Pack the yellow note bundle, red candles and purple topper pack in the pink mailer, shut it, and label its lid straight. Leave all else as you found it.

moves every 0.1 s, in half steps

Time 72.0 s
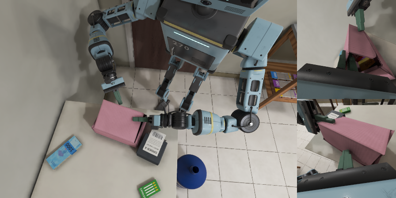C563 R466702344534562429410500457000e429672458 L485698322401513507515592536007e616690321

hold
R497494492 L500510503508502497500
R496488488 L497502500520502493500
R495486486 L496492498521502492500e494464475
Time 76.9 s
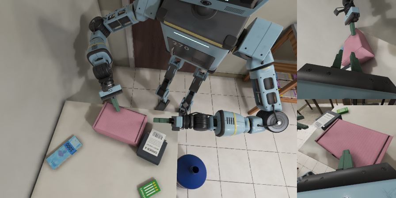C563 R463706336534561428410500457000e431676452 L510697321401513508515593535024e640679318

R498514501
hold
hold
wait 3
L498502497
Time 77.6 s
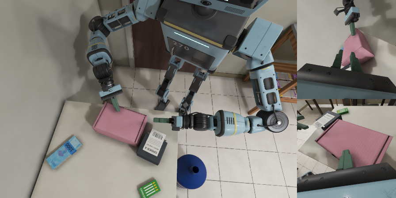C563 R463706336534560428410500456000e431676452 L510697321401513508515593535024e640679318

hold
hold
L498500501
R498512501 L500496500500500500507
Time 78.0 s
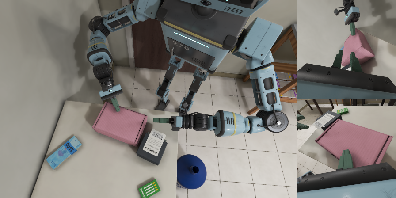C563 R463706336534560428410500456000e431676452 L509697321401513508515593535024e639679318

R498498501 L502478496505500504500
R496482498503500500513 L507456490511500509500
R487460485503496500500 L513432488519500516500
R474448474503492500500 L521418488522500521500
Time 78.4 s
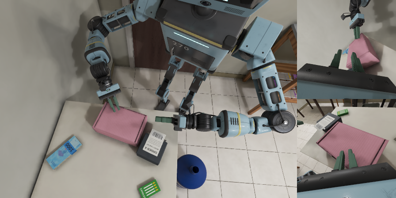C563 R461701335536562430411500455013e430674450 L511686319400503508507590544031e641673315

R456458460501488502500 L522428489526502523500
R446474453501486502500 L520448490526500523500
R452486461503488500500 L513476491515496514500
R467494475503492500500 L506496495503492500500
